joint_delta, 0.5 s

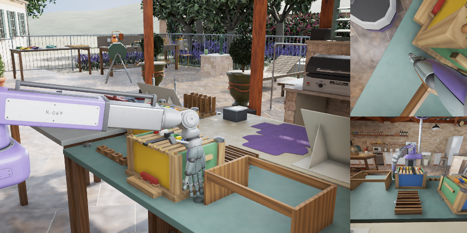R joints 20 80 159 -20 -73 -95, 625 -324 877, -9 -83 -54, 16 53 -84, 27, tips 55 104 75, 27 140 92, -3 150 95, -18 142 92, -40 120 81. Torso joints 691. Base. Camera -146 -1085 1398, 62 74 -25, 76 -65 0

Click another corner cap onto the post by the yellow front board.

R518488451487511483499t500500500i500499501m516498502r500500500l500500500 B500500500
